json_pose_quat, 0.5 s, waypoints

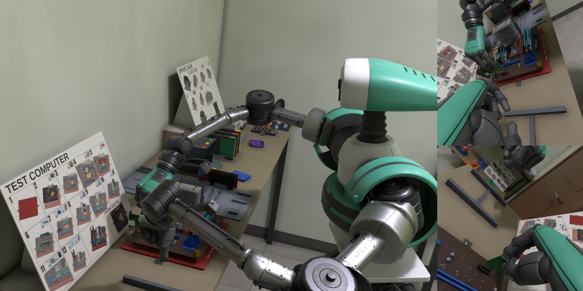R 595 -34 921, 22 7 -97, 28 95 14, 0, tips 15 43 124, 25 54 125, 8 55 125, -10 40 59, -21 39 54. L 526 195 966, -1 0 -100, -18 98 0, 8, tips 17 -31 106, 18 -64 108, 6 -44 74, -10 -40 66, -22 -39 60. Base. Camera 434 1057 1565, -1 -94 -35, -99 -3 10
{"right": {"position": [0.595, -0.034, 0.921], "rotation": [0.103, 0.149, 0.982, 0.053], "gripper": 0.000, "thumb": [0.015, 0.043, 0.124], "index": [0.025, 0.054, 0.125], "middle": [0.008, 0.055, 0.125], "ring": [-0.010, 0.040, 0.059], "little": [-0.021, 0.039, 0.054]}, "left": {"position": [0.526, 0.195, 0.966], "rotation": [0.003, 0.089, -0.996, 0.001], "gripper": 0.008, "thumb": [0.017, -0.031, 0.106], "index": [0.018, -0.064, 0.108], "middle": [0.006, -0.044, 0.074], "ring": [-0.010, -0.040, 0.066], "little": [-0.022, -0.039, 0.060]}, "base": [0.000, 0.000, 0.000]}

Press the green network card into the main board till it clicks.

{"right": {"position": [0.595, -0.034, 0.911], "rotation": [0.110, 0.153, 0.981, 0.054], "thumb": [0.018, 0.067, 0.114], "index": [0.021, 0.041, 0.119], "middle": [0.005, 0.042, 0.118], "ring": [-0.010, 0.041, 0.059], "little": [-0.020, 0.038, 0.054]}, "left": {"thumb": [0.017, -0.030, 0.106], "little": [-0.021, -0.039, 0.060]}}
